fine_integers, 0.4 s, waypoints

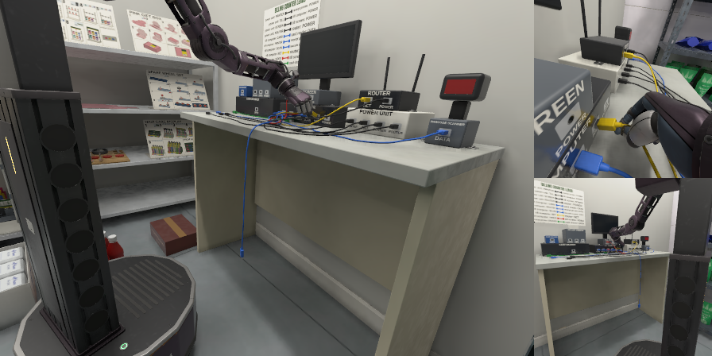R 550 -402 887, 46 -25 -85, -47 -88 0, 0, tips 9 45 98, 16 35 99, 6 37 58, -8 33 52, -18 34 46. Base. Camera -300 -776 939, 80 51 -31, 55 -83 6
55025,-40245,88666,28154,-6967,7955,0,853,4474,9787,1601,3467,9904,558,3655,5753,-828,3328,5175,-1783,3356,4639,0,0,0

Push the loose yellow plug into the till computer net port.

56085,-40421,88887,28151,-6936,8028,0,1429,4811,9768,1630,3297,9843,564,3625,5661,-827,3322,5110,-1691,3314,4672,-4,4,-5
